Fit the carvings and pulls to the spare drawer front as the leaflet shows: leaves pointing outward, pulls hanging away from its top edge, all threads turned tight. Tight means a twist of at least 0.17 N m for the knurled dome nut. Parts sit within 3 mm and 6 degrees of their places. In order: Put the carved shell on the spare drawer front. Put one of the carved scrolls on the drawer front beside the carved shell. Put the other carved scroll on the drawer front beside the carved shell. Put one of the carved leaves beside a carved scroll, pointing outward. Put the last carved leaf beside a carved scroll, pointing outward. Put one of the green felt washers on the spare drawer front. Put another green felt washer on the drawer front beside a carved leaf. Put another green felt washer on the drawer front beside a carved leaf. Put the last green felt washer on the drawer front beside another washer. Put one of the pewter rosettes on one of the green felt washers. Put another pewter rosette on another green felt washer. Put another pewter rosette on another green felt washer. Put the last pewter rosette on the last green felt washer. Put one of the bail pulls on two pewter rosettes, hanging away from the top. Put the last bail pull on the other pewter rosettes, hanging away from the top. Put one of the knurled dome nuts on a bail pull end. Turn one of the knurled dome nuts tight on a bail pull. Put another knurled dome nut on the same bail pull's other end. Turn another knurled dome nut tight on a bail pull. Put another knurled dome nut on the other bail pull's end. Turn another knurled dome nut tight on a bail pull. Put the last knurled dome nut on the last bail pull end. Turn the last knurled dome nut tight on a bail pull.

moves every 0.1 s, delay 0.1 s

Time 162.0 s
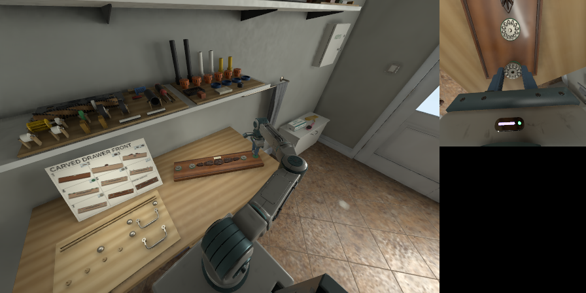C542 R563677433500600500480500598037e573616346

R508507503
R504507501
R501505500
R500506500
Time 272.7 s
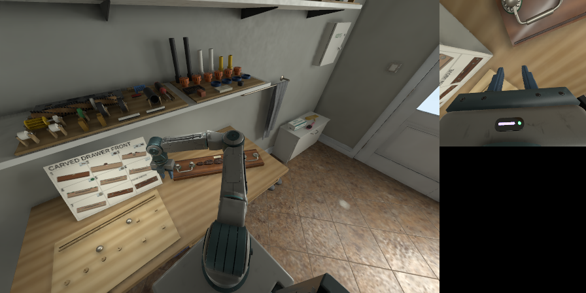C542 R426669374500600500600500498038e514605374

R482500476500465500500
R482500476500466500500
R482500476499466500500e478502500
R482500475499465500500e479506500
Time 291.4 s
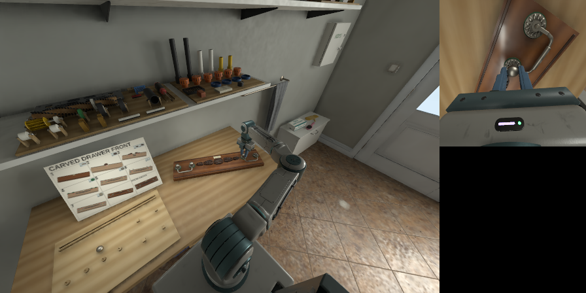C542 R542679429500600500552500415024e572615347

R500499500500556500500e500500501
R500499500500555499500
R500499500499555499500e499497500
R500499500499556500500
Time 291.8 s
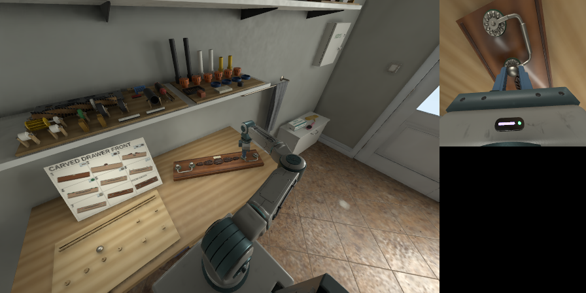C542 R542680429500600500483500401024e572615347

R500499500499556500500e500499499
R500499500500543500500
R500499500500522500500
hold
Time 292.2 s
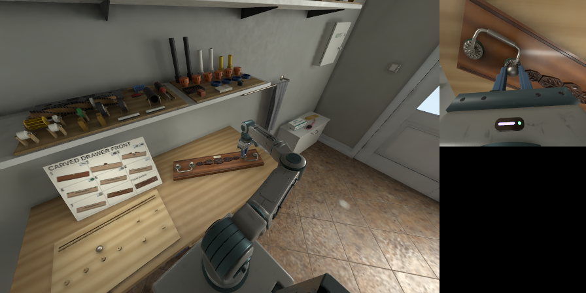C542 R543679429500600500423500436024e572613347

hold
hold
hold
hold
R500498500
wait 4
R500498500500500500510
R500498500500500500508
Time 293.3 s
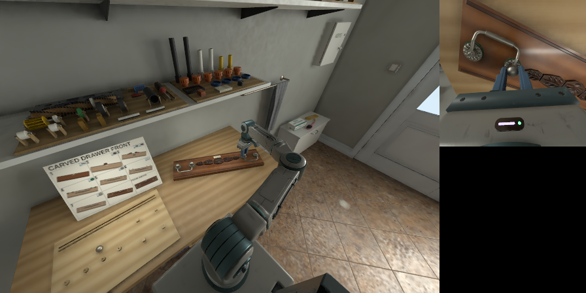C542 R542679429500600500423500436025e572613347

hold
hold
R500501499500495500500
R500501499500475500500e500504501
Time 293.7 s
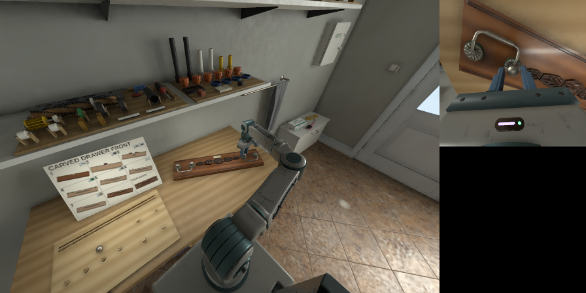C542 R543678429500600500424500436033e572612347

R500500500500455500500
R499500500500446500500e500501499
R500499500500444500500e500502499
R500499500500444500500
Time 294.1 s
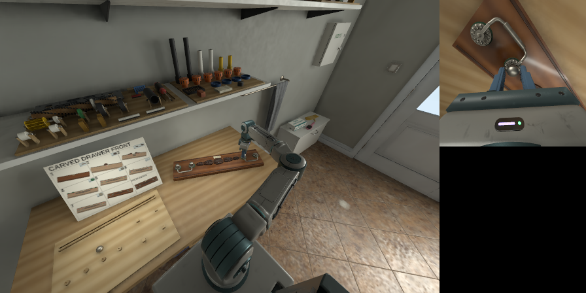C542 R542678429500600500478500402032e572613347

R500499500500445500500e500501500
R499501500500445500500
R500501500500444501500e501505499
R500500500500444501500
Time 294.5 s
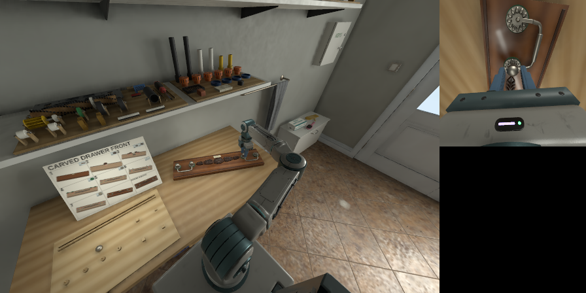C542 R542678429500600500556500417032e572614347

R500500499500445500500e500502500
R500500500501445500500
R500499500501444500500e500501501
R501499500500444500500
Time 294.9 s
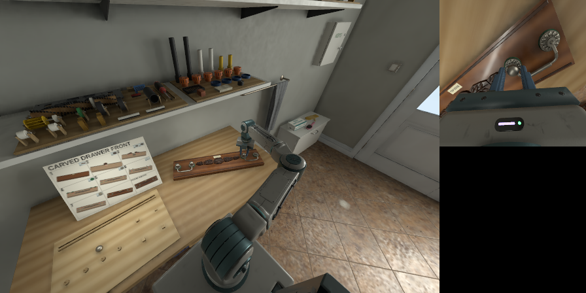C542 R543678429500600500599500485032e572614347

R500500500500444500500e500503500
R500500500500445500500
R500500499500445500500e500501500
R499500500501444500500
